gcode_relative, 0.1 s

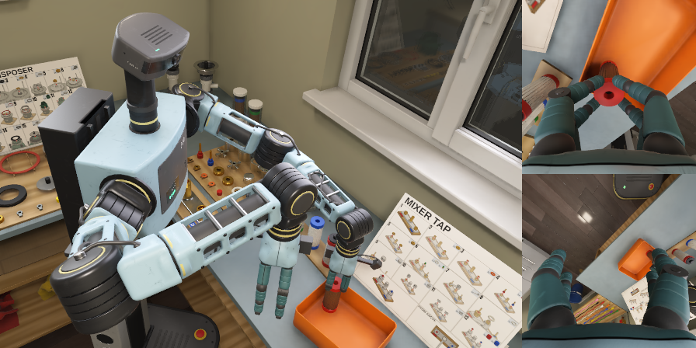R 401 -268 401, 0 0 -100, 0 100 0, 112, tips 19 -66 131, 19 66 131, -19 66 131, -19 -66 131. L 561 -17 116, 0 0 -100, -15 -99 0, 9, tips 20 12 128, 19 -14 129, -19 -20 130, -19 21 131. Base. Camera 412 -782 1061, -9 77 -63, 98 17 8

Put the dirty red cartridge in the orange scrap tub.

T2 G91 G1 X-0.2 Y0.4 Z0.9 A0.0 B0.0 C0.0 S2.5
T2 M100 (thumb) 0.0 11.5 3.5
T2 M100 (index) 0.0 -15.0 6.5
T2 M100 (middle) 0.0 -15.5 6.5
T2 M100 (ring) 0.0 16.0 7.0
